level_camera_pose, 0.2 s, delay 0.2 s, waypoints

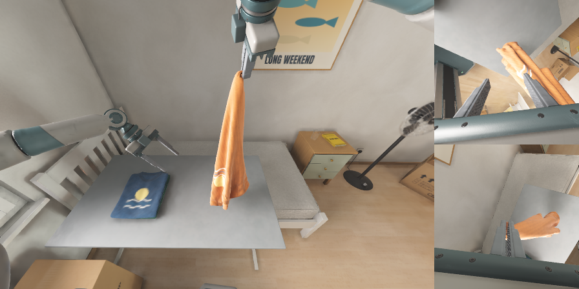R 85 114 461, 6 78 62, 22 60 -77, 5. L -212 477 446, 63 77 -7, 52 -35 78, 78. Base. Camera 921, 0 65 76, 100 0 0
R521529365506578562522560423005 L447619362563577493552465578078 B500500500

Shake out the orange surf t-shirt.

R523528364507577563554550433003 L453626365575565491537470588072
